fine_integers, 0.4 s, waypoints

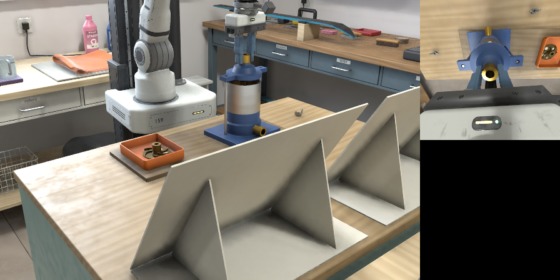R 511 69 238, -1 0 -100, 18 -98 0, 32. Camera 1540 -668 532, -79 48 -39, 52 85 0
51070,6918,23837,31284,2799,-109,3177

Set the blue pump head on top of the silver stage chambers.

50987,6891,23797,31287,2745,-79,1937
